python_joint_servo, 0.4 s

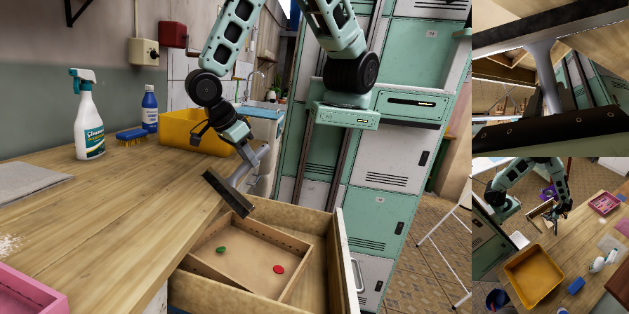R joints 42 48 -12 112 13 61 -11, 436 -368 969, -34 52 -79, -80 -59 -5, 29. Torso joints 794. Camera 1065 -313 1183, -94 -14 -32, -18 98 10
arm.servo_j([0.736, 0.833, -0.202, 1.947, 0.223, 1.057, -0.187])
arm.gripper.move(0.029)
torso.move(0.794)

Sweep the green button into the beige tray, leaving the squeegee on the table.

arm.servo_j([0.742, 0.821, -0.198, 1.987, 0.248, 1.036, -0.181])
arm.gripper.move(0.000)
